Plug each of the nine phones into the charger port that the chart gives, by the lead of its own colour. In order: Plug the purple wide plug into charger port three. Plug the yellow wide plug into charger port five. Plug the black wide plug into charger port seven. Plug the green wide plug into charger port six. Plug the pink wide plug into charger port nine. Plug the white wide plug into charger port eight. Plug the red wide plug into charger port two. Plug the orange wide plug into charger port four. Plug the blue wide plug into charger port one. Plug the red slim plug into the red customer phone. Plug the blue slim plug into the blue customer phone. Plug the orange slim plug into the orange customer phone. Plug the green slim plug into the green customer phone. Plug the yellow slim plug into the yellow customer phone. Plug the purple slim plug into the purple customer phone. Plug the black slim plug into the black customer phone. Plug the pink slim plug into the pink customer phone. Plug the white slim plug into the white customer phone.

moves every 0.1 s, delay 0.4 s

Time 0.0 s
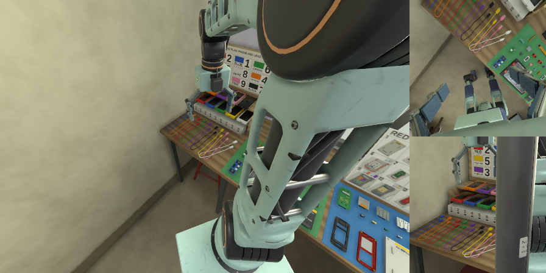C547 R503590360500600499594500533138e520499277

hold
B500501499
B501503495
B503507490
B505510485
B507513481
B508516476
B509519472
B510522468
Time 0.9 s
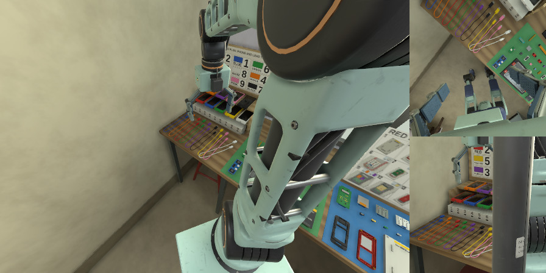C547 R503590360500600499594500533138e519499277

B512524463
B513526459
B514529456
B515531454
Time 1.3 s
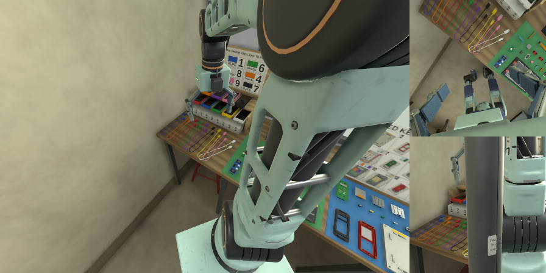C547 R503590360500600499594500533138e520499277

B517532452
B518534449
B518536446
B518537444
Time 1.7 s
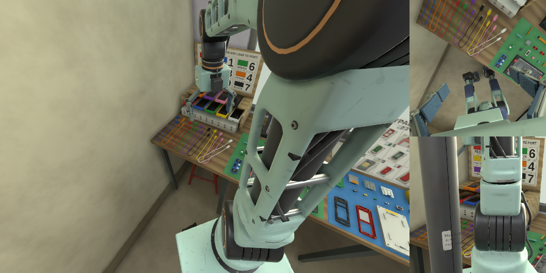C547 R503590360500600499594500533138e519499277

B519536444
B519536444
B520538443
B519538443
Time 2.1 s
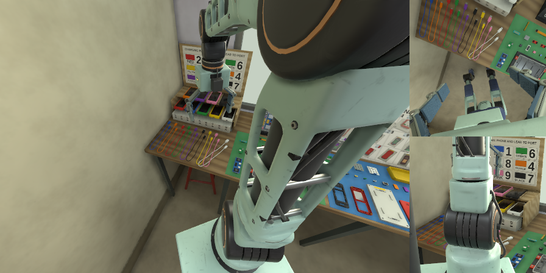C547 R503590360500600499594500533138e517499277

B519537444
B519536445
B519536445
B517534447
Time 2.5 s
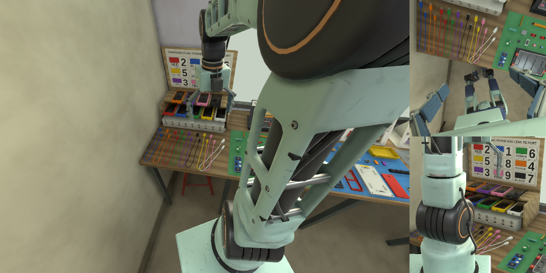C547 R503590360500600499594500533138e517499277

B516532451
B516531453
B515529456
B513528459
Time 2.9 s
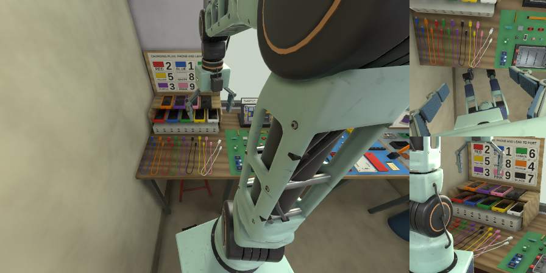C547 R503590360500600499594500533138e520499277

B512525462
B511522466
B510519471
B508517475
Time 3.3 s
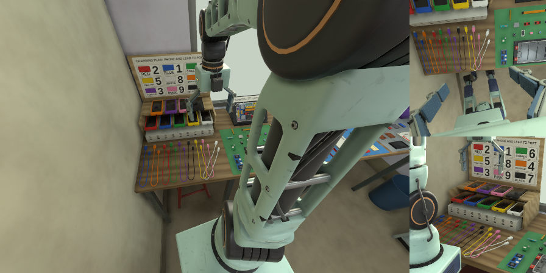C547 R503590360500600499594500533138e518499277

B506514479
B505511484
B503507489
B502504494
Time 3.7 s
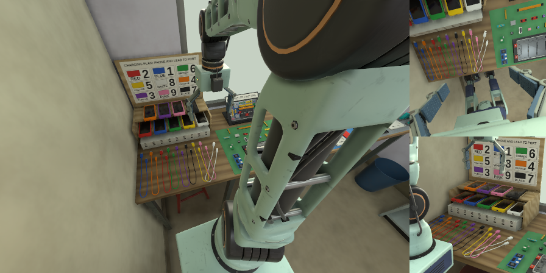C547 R503590360500600499594500533138e520499277

hold
hold
R491511503500500500460
R480522507501500500460
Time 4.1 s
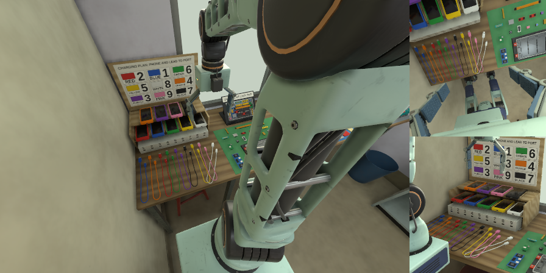C547 R503590360500600499594500533138e520499277

R471532510501500500460
R467537511501500501460
R465541512502500501460
R465541512502500501460
